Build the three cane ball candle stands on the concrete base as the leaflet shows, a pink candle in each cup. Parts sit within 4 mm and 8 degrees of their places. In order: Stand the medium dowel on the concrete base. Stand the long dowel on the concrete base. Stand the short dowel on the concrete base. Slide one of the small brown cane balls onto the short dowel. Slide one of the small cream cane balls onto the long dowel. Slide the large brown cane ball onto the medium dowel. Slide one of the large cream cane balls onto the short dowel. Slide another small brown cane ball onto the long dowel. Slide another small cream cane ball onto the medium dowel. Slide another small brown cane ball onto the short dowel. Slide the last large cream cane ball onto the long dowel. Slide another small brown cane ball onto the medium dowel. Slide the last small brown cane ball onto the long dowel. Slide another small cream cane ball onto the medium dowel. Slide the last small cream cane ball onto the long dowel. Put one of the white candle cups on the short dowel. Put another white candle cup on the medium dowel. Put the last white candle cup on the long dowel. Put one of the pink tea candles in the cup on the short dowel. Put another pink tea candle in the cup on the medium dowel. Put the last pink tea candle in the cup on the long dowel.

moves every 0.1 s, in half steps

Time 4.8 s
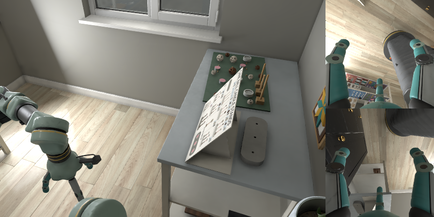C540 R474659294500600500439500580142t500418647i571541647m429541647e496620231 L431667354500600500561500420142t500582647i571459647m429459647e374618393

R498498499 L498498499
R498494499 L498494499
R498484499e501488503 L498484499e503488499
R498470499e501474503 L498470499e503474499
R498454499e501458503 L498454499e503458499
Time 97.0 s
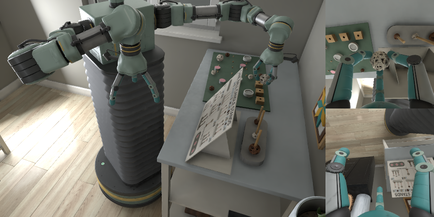C540 R476622413500600500581500558142t500418647i571541647m429541647e411582394 L617656485500600500517500401042t500529646i524486646m474485646e587600550

L479500384
L479510404
L484520436
L489522465
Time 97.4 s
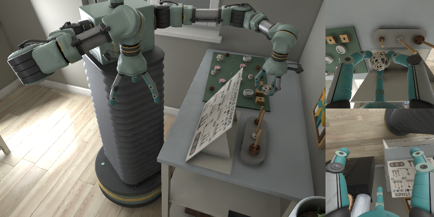C540 R476622413500600500581500558142t500418647i571541647m429541647e411582394 L613657467500600500517500401041t500529646i524486646m474485646e587600533

L495516487
hold
hold
hold
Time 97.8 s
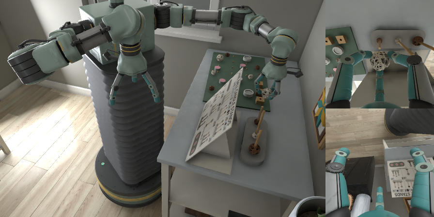C540 R476622413500600500581500558142t500418647i571541647m429541647e411582394 L613660465500600500517500401041t500529646i524486646m474485646e586602531

hold
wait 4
L498512504
L497530506
L497548506
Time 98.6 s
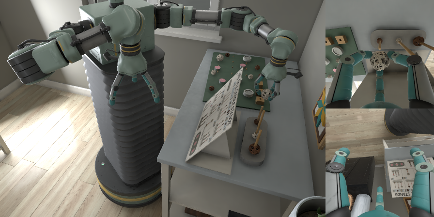C540 R476622413500600500581500558142t500418647i571541647m429541647e411582394 L613662465500600500517500401041t500529646i524486646m474485646e586603531

L498556504
L496552502
L496544502
L496542500
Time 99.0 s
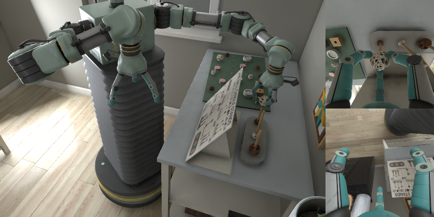C540 R476622413500600500581500558142t500418647i571541647m429541647e411582394 L613671466500600500517500401041t500529646i524486646m474485646e586608532

L498548500
L498564500
L498576500
L498578502
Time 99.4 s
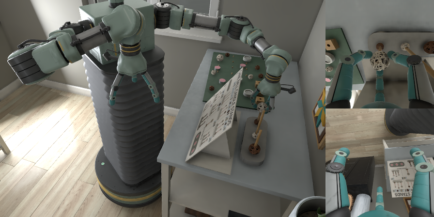C540 R476622413500600500581500558142t500418647i571541647m429541647e411582394 L613680466500600500517500401041t500529646i524486646m474485646e586614530

L498568502
L498548502
L496530500
hold
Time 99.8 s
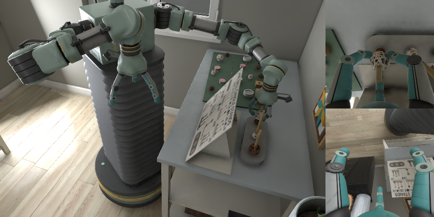C540 R476622413500600500581500558142t500418647i571541647m429541647e411582394 L614692466500600500517500401041t500529646i524486646m474485646e585619529

L496504500
L498498502
hold
hold
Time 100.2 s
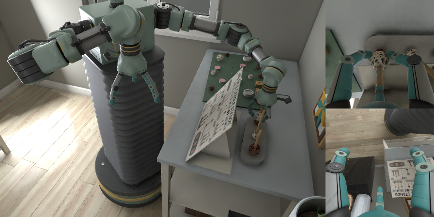C540 R476622413500600500581500558142t500418647i571541647m429541647e411582394 L614693465500600500517500401041t500529646i524486646m474485646e585620529

hold
Lt500494498i493504498m507505498
L496494502t500499500i499500500m501501500
Lt500501500i501499500m499499500
L496492502t500503500i502499500m498499500
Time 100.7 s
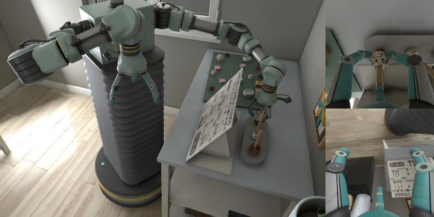C540 R476622413500600500581500558142t500418647i571541647m429541647e411582394 L613693466500600500517500401044t500530647i525485647m472485647e585620529

L498492502t500504500i503499500m497498500
L498490500t500506500i506497500m495497500
L498480500m496498500
L498464500m498499500
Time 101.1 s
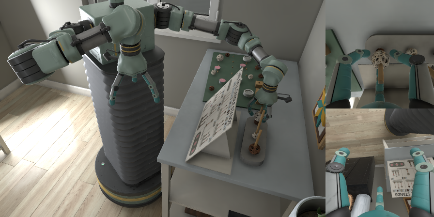C540 R476622413500600500581500558142t500418647i571541647m429541647e411582394 L614692465500600500517500401055t500536647i530483647m468482647e585619529

L498434502
L498410504
L501402514
L503408530
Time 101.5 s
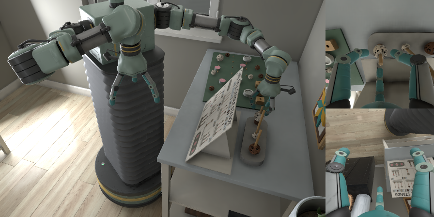C540 R476622413500600500581500558142t500418647i571541647m429541647e411582394 L614679466500600499516499401057t500537647i532482647m468482647e586612531

L510426563
L511444593
L507464619
L496482630
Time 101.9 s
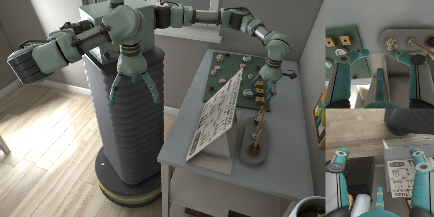C540 R476622413500600500581500558142t500418647i571541647m429541647e411582394 L616669480500600499517499401057t500537647i532482647m468482647e588606545

L482496633
L470506630
L456514625
L445520619
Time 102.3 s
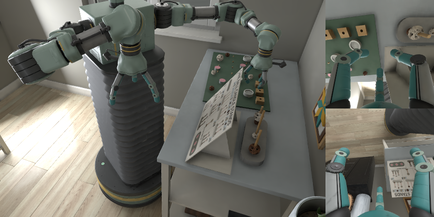C540 R476622413500600500581500558142t500418647i571541647m429541647e411582394 L612670502501600499517499401057t500537647i532482647m468482647e585606568

L433528612
L424532607
L417536599
L411540592
